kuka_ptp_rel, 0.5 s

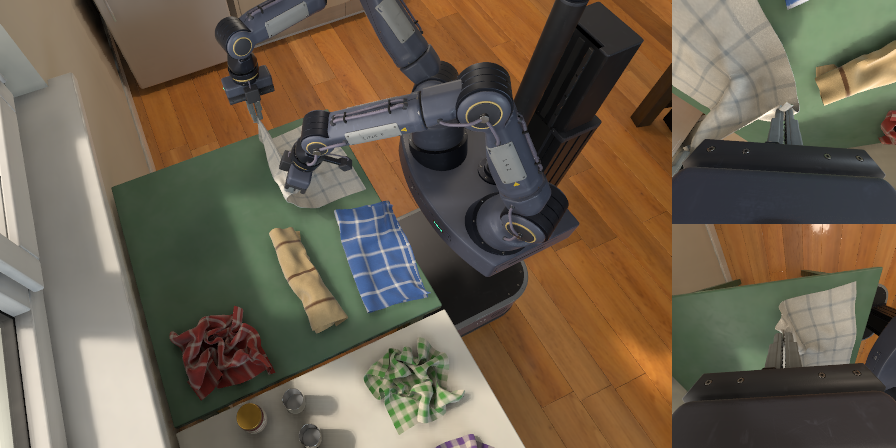R joints 40 30 46 77 -36 84 -79, 498 -345 942, 0 9 -100, -100 7 1, 3. L joints -61 48 -33 80 11 47 -5, 503 -125 919, 30 -21 -93, 57 82 0, 2. Torso joints 404. Base. Camera 651 490 1867, -19 -44 -88, -90 44 -3

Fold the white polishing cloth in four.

R: PTP_REL {A1 -0.33, A2 0.77, A3 -0.34, A4 -0.46, A5 -0.42, A6 -0.24, A7 -0.01}
R: GRIP(5.8)
L: PTP_REL {A1 0.67, A2 0.50, A3 0.34, A4 -0.18, A5 0.09, A6 -0.72, A7 -0.69}
L: GRIP(0.0)
